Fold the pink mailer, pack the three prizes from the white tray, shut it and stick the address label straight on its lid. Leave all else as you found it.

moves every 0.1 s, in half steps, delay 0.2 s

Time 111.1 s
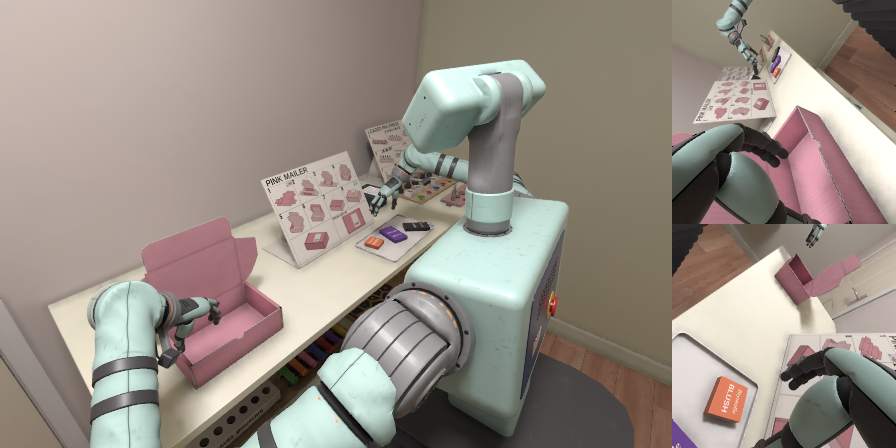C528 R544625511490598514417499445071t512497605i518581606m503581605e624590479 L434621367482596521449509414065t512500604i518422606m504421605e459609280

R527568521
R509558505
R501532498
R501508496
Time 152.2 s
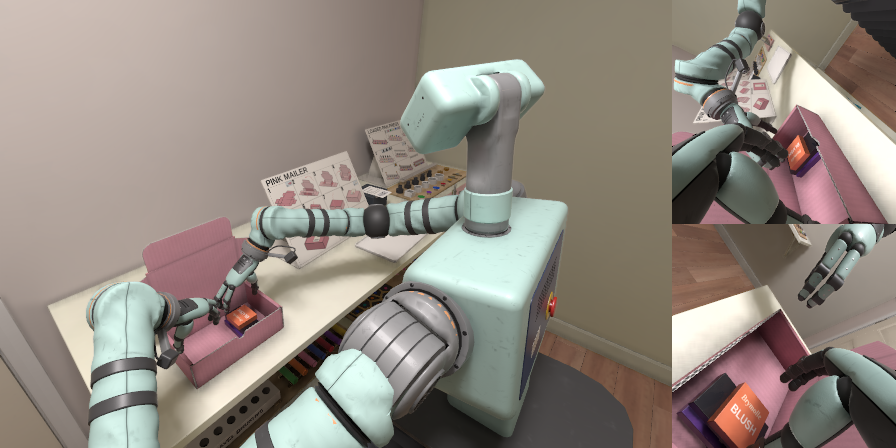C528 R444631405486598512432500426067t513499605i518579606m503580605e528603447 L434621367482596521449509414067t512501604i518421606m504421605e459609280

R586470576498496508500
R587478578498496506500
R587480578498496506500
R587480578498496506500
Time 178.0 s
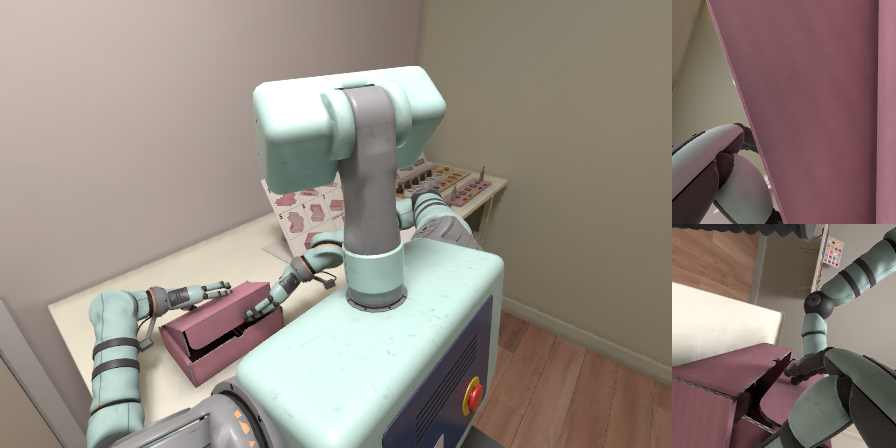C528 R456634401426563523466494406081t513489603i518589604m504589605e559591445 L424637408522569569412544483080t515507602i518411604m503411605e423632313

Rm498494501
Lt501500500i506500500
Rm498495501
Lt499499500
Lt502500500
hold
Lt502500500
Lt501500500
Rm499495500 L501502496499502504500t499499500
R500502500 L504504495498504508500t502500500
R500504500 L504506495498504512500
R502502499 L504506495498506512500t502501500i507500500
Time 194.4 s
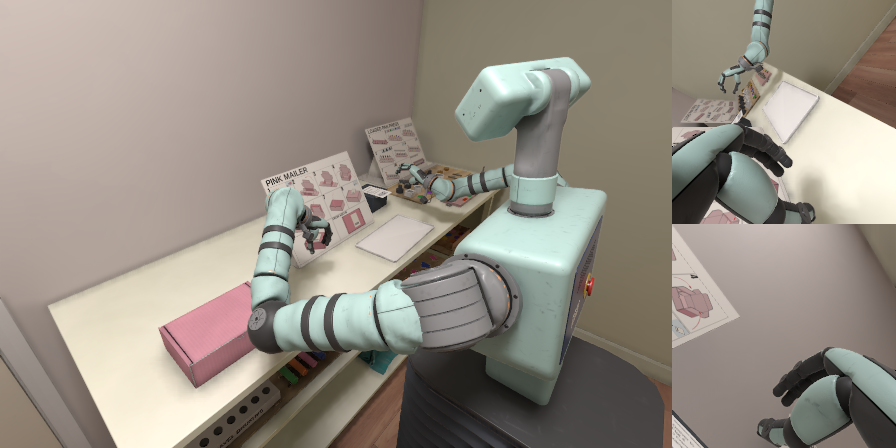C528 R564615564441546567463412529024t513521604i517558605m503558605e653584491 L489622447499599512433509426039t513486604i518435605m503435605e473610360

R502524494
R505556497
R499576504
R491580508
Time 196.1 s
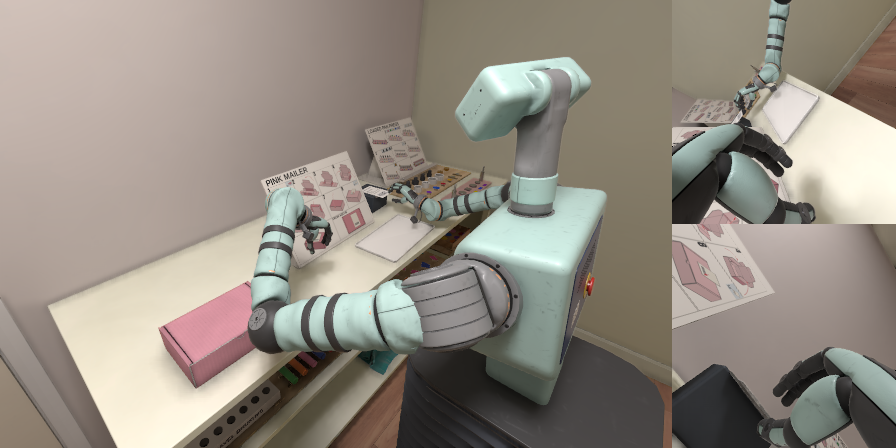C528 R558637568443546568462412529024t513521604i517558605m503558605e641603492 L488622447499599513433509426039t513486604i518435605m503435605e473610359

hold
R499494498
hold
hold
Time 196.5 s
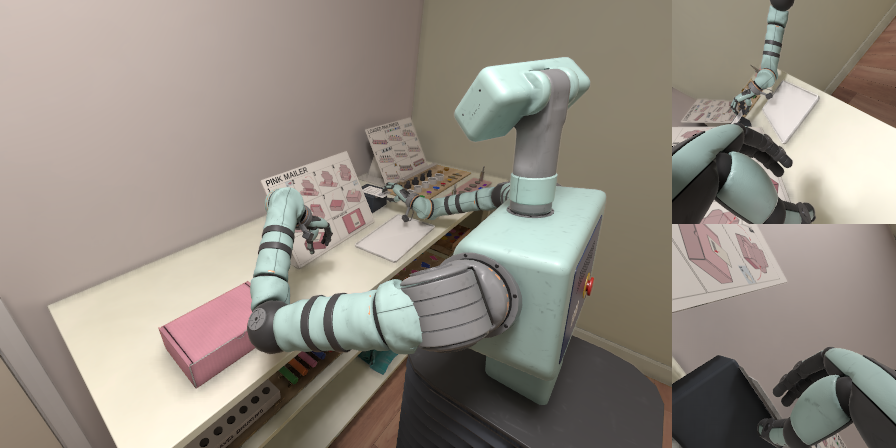C528 R553638573450549571460414530024t513521604i517558605m503558605e635605493 L488622447499599512433509426039t513486604i518435605m503435605e473610359

hold
hold
hold
R501494496
hold
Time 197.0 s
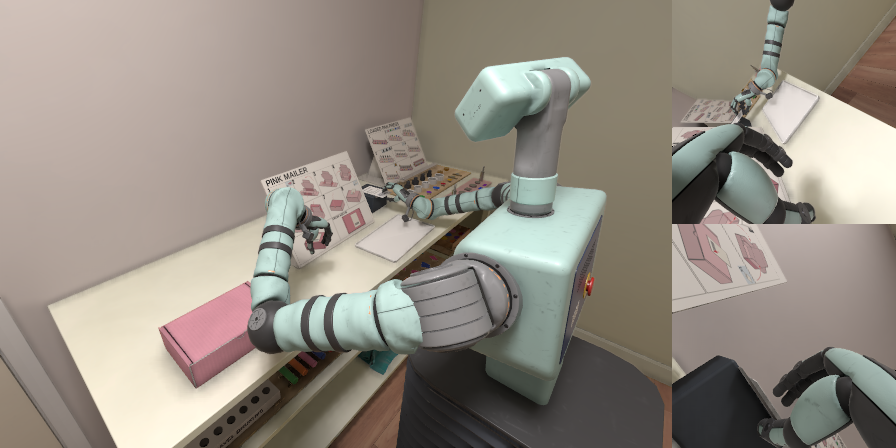C528 R553638573450549571460414531024t513521604i517558605m503558605e636605493 L488622447499599513433509426039t513486604i518435605m503435605e473610359

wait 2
Rt500506500i500496500m500494500
hold
Ri500496500m500494500
Rt500505500i500496500m500494500
Rt500504500i500496500m500494500
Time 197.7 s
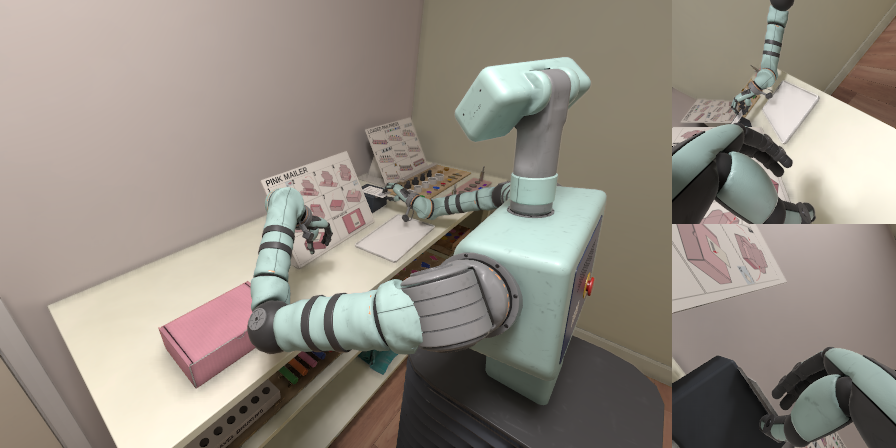C528 R553638573450549571460414530016t513526605i517555605m503553606e636604493 L488622447499599513433509426039t513486604i518435605m503435605e473610359

Rt500504500i500495500m500494499
Rt500504500i500495500m500494499
Rt500505500i500495500m500495500
Rt500505500i500495500
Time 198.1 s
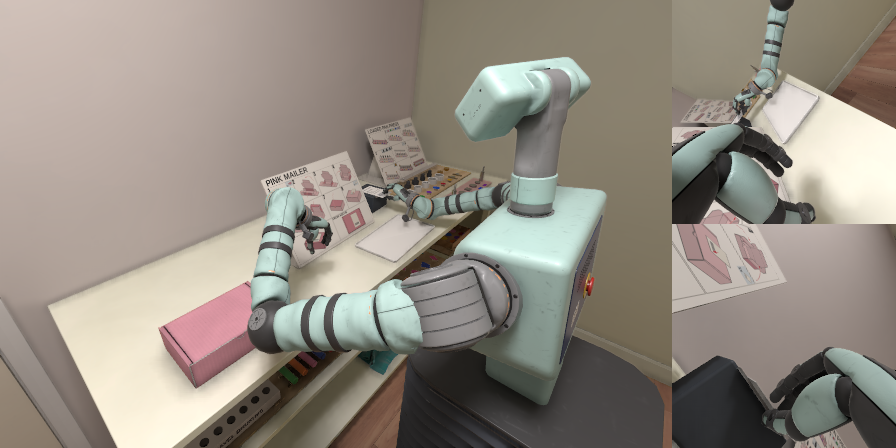C528 R553638573450549571460414530005t513530605i517550605m503546605e636604493 L488622447499599513433509426039t513486604i518435605m503435605e473610359

Rt500506500i500495500m500501500
Rt500505498i500498499m500498499
Rt501511495i500495497m500495497
Rt501516493i499491495m501493496
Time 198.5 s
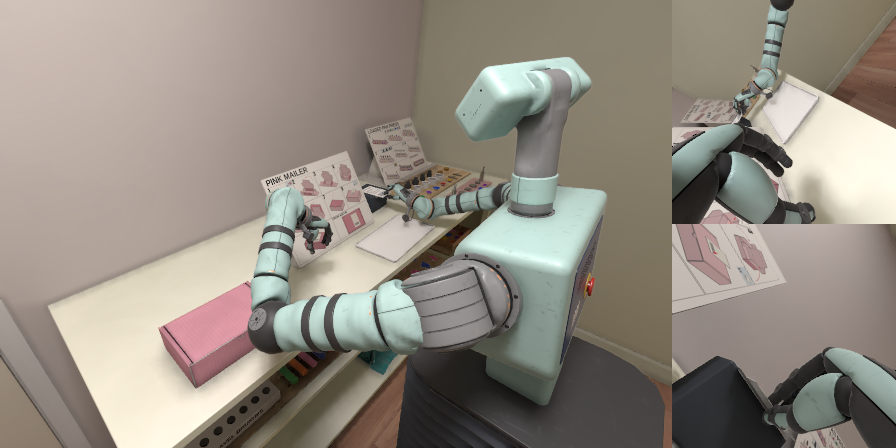C528 R553638573450549571460414530000t513532606i518546606m503544606e636604493 L488622447499599513433509426039t513486604i518435605m503435605e473610359

Rt502516493i499490495m501493496
hold
Rt501515494i500492497m500492497
hold
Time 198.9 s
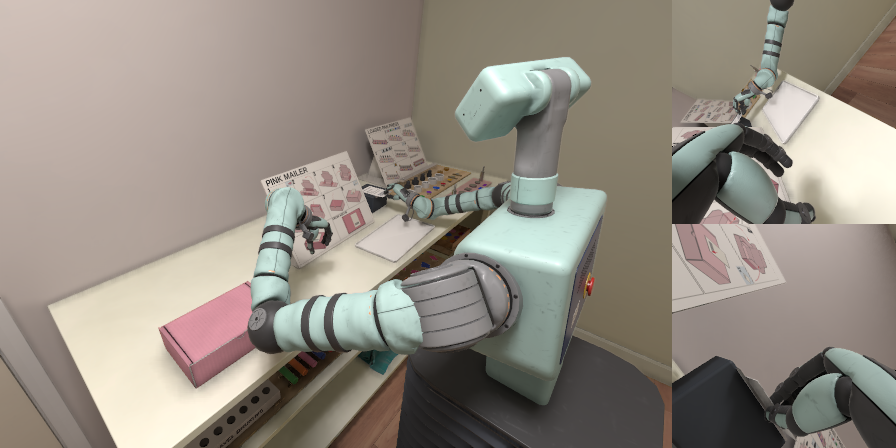C528 R553637573450548572460413530000t513534604i517544604m503544605e636604493 L488622447499599513433509426039t513486604i518435605m503435605e473610360

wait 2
R501476496
R501450496
R507430492
R518418482501500502500
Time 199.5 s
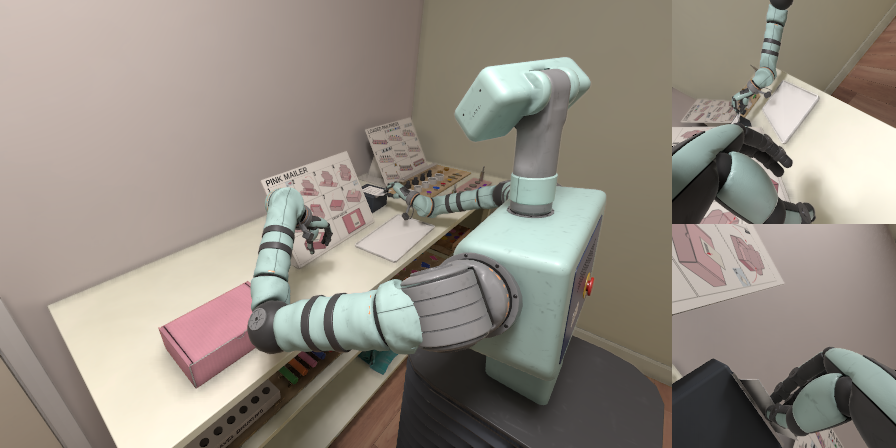C528 R553635573450549571460414530000t513535604i518544605m502543606e636604493 L488622447499599512433509426039t513486604i518435605m503435605e473610359

R530418469
R542430456e557438490
R558456438502500501500e564436481
R569480422e564436473
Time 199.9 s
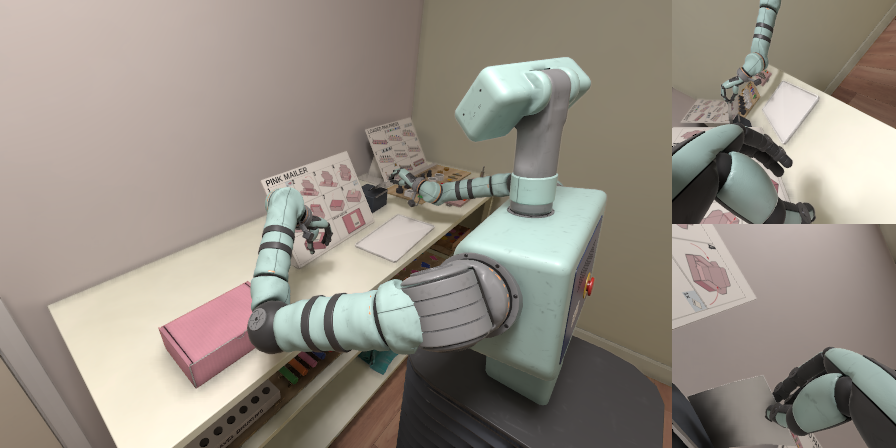C528 R558619569449548572461413530000t513535604i518544605m502542605e645594493 L488622447499599513433509426039t513486604i518435605m503435605e473610359

R569492410e557436469
R556494402e542434473 L497496497e504496501
R526496393e522454482 L476498497e495498503
R490500386499502502500e508486494 L451500498500498500500e491496502
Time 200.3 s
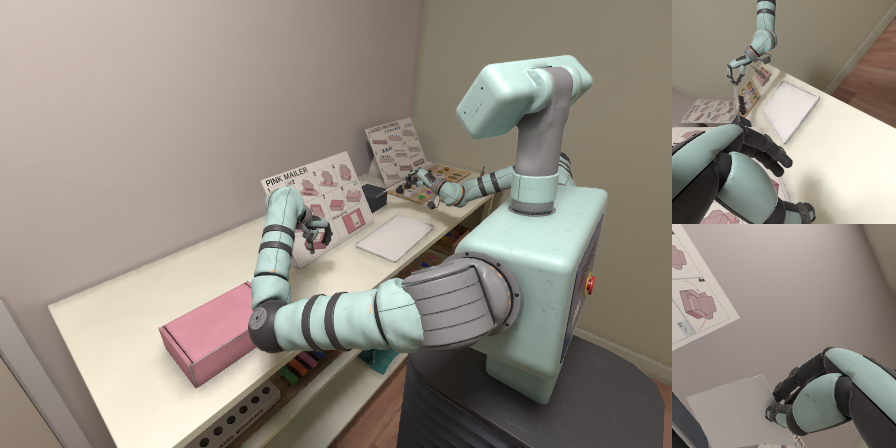C528 R572614551449547572461413530000t513535604i518544605m502542605e660578487 L488622447499599513433509426039t513486604i518435605m503435605e473610359

R455498393t501513495i499491496m502493496 L440498497500496500500e493490502
R430498398502502501500 L447496497
R421498401502502501500 L471496498500498500500
R420498403
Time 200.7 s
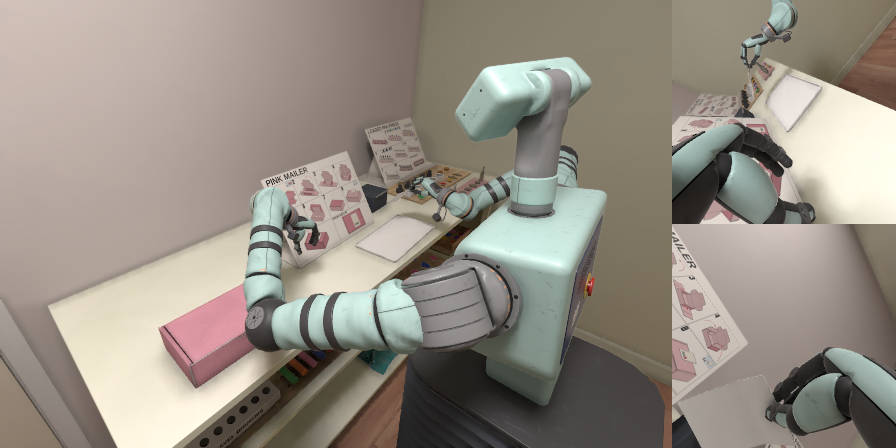C528 R569615531450547573462413531000t513535604i518544605m503542605e662574485 L480623447499599512434509425039t513487604i518435605m503435605e472608359

R418498403499502502500e433620514 L501496496
R416498402e412620507
R415498402502500501500e397616496
R416500402502500501500e386606483
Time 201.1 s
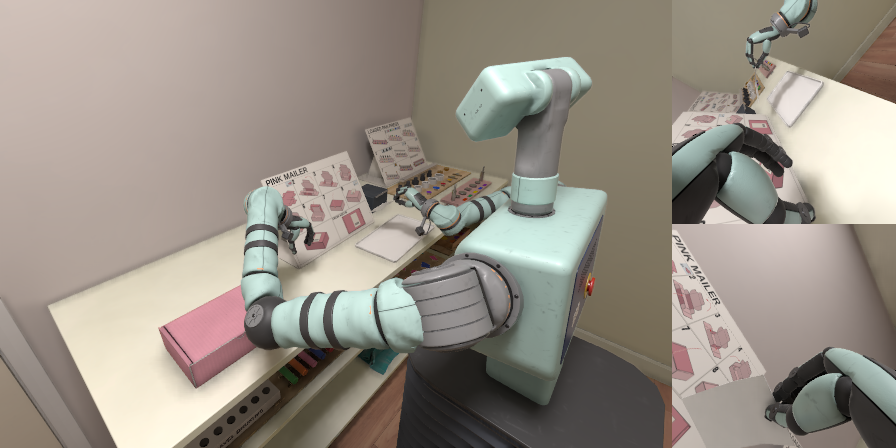C528 R552615510452547574463413531000t514535604i518544605m504542605e653598488 L476622447499599512435509424039t513487604i518435605m503435605e472607359

R418500403500502500500e379594470
R418498403e377582459
R418498403501500502500e375568450
R418500405501500502500e378552441
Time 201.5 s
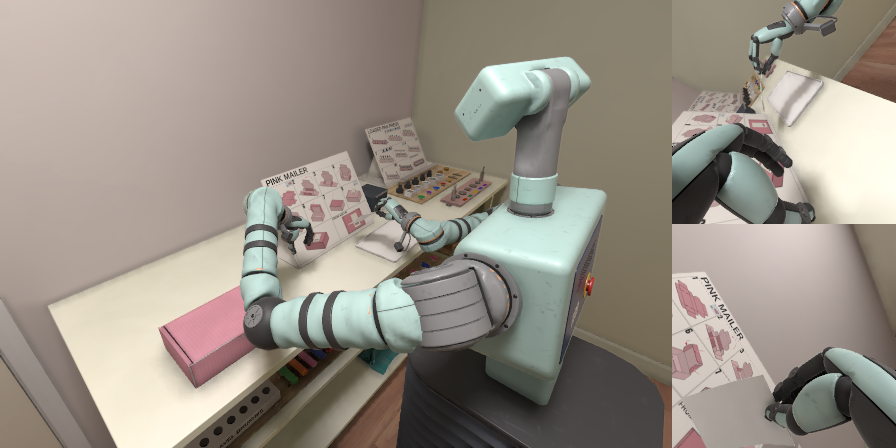C528 R531616486454547575463412531000t514535604i518544605m504542605e628622484 L476622447499599512435509424039t513487604i518435605m503435605e472607359

R418500405499502502500e384538434
R422498406e391524430
R433498417500500500500e413514436
R448498437e436506450
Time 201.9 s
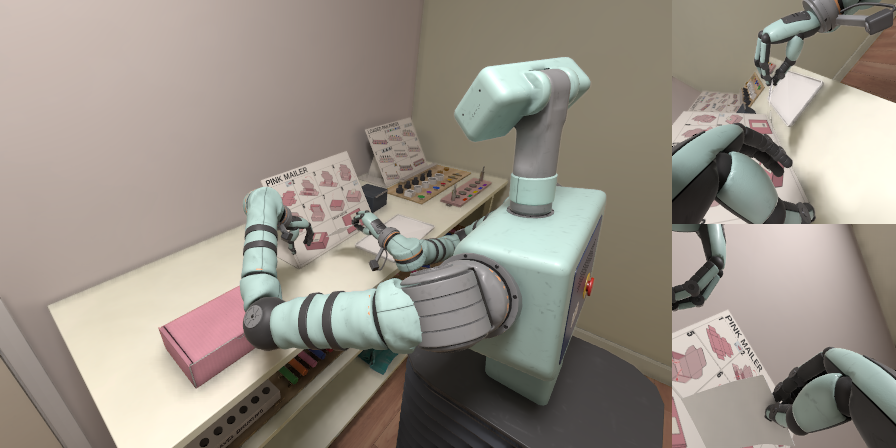C528 R513616465455546577465412532000t514535604i518544605m504542605e601635471 L476622447499599512435509424039t513487604i518435605m503435605e472607359

R473498465
hold
hold
R504498501
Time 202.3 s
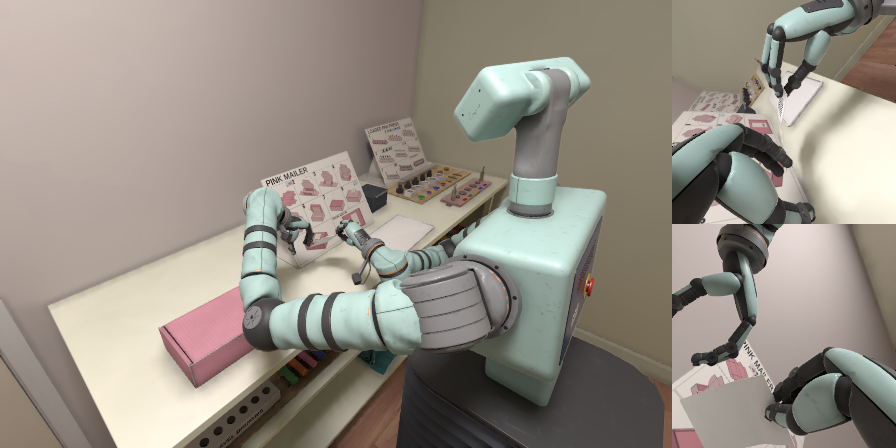C528 R503616454455546577465412531000t514535604i518544605m504542605e587637460 L476622446499599512435509424039t513487604i518435605m503435605e472607359

hold
hold
R502498501 L502498501
R503500503
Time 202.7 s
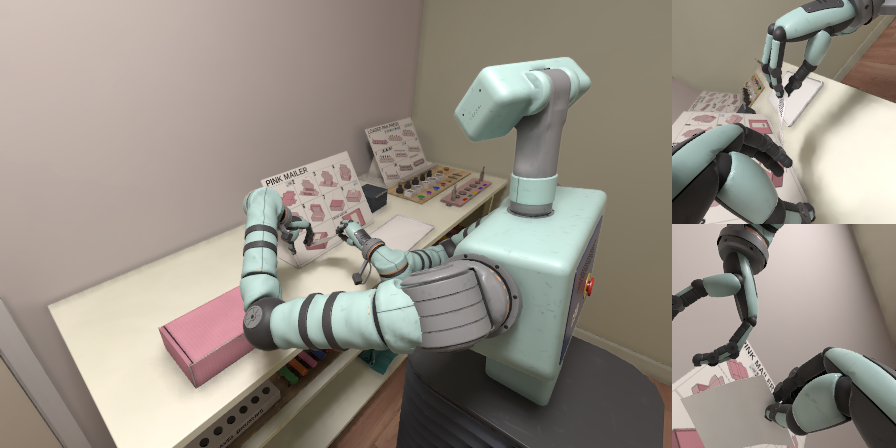C528 R503616454455546576465412532000t514535604i518544605m504542605e587637460 L476622446499599512435509424039t513487604i518435605m503435605e472607359

hold
hold
hold
hold
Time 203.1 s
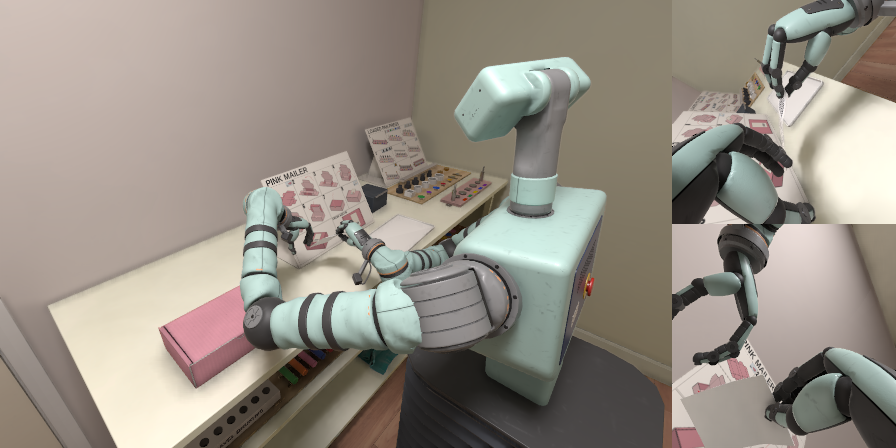C528 R503617454454546576464412532000t514535604i518544605m504542605e587637460 L476623447499599512435509424039t513487604i518435605m503435605e472607359

B500505500
B501515499
R499496496 B502526499
B503536499
B503546499
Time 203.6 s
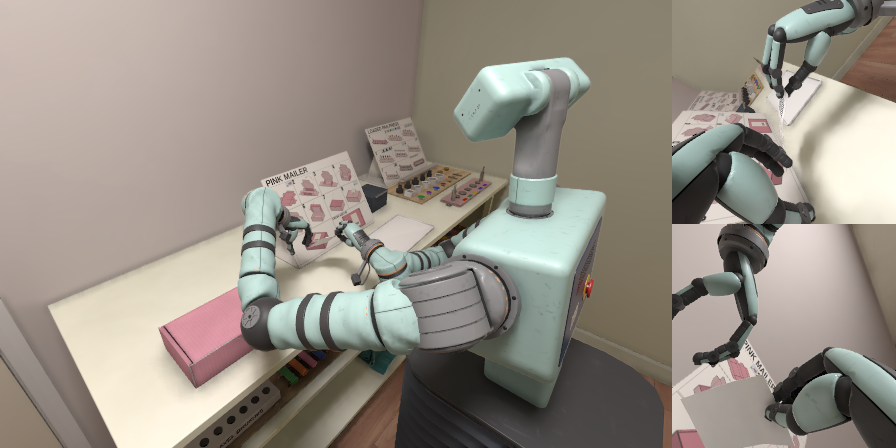C528 R502617453454546576465412532000t514535604i518544605m504542605e585637458 L474622445499599512435508425039t513487604i518435605m503435605e470607357

B503553498
Rt501513495i499492496m500492495 B504558498
B504563498
B504566498
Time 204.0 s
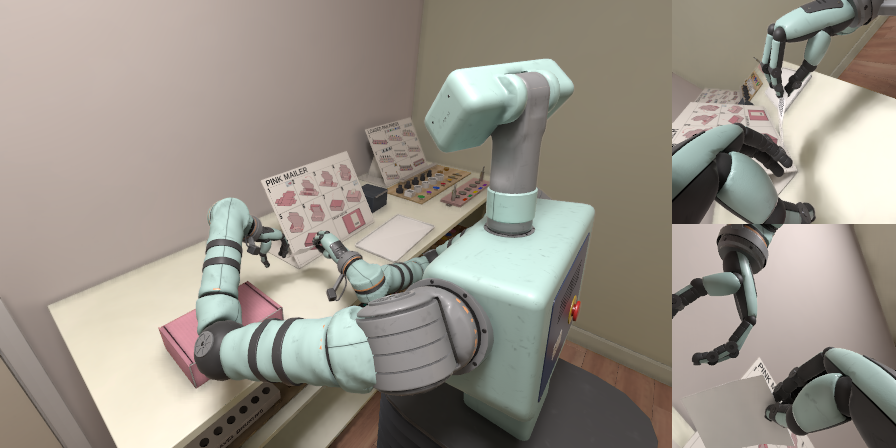C528 R486617438455546577465412532000t514535604i518544605m504542605e572637445 L458623430499599512435509425039t513487604i518435605m503435605e456607345

B505566498
B505564498
B504562498
B504558498
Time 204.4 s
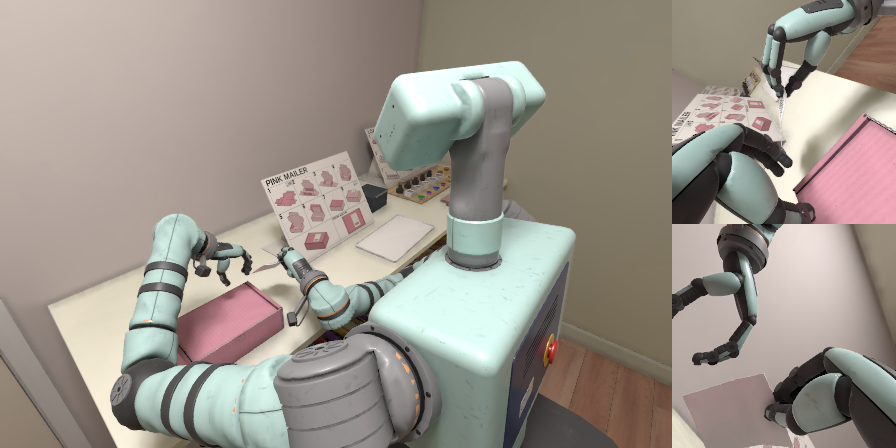C528 R465617418455546577465412532000t514535604i518544604m506542605e552637425 L437622411499599512434509425039t513487604i518435605m503435605e435607326

B504551498
B503543498
B502534499
B501524499
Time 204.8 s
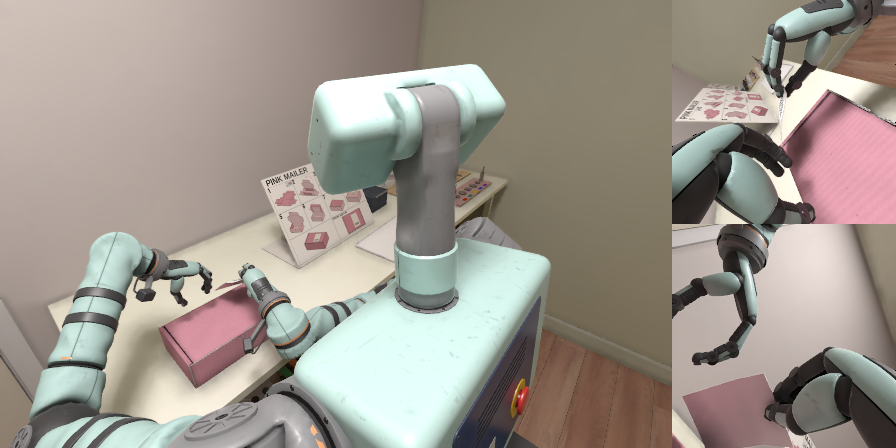C528 R448617402456546577465412532000t514535604i518544604m506542605e534637408 L420623394500599513434509426039t513487604i518435605m503435605e417607309

B501513500
hold
hold
hold
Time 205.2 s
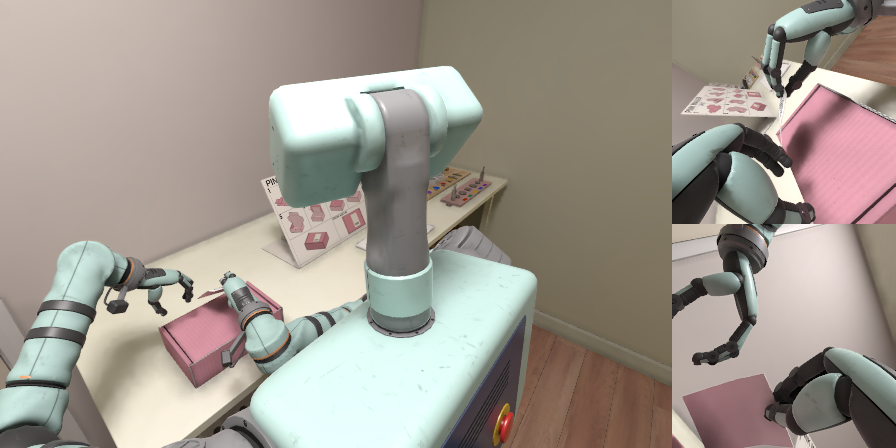C528 R441617396456546577465412532000t514535604i518544604m506542605e526637400 L414623388500599513434509426039t513487604i518435605m503435605e408607302

L501496498
hold
hold
hold
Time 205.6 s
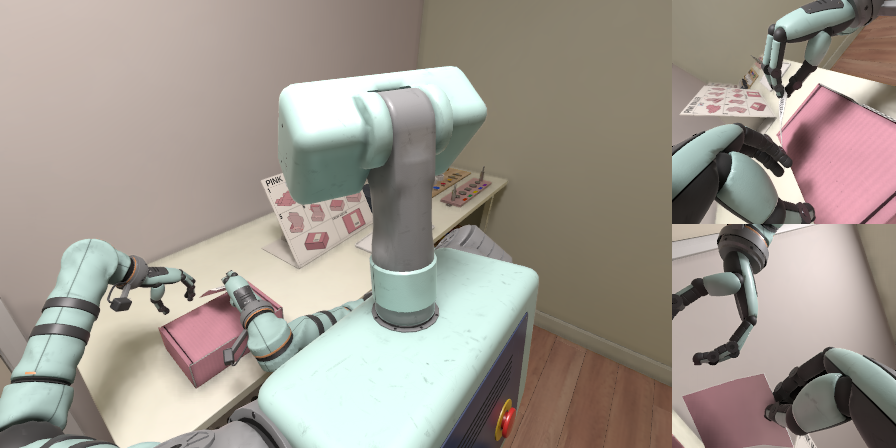C528 R442617396456546577465412532000t514535604i518544604m506542605e526637400 L414622389499599512434509426039t513487604i518435605m503435605e408607302

hold
R504512501517494486500
R504528499528490475500
R508534494520492481500
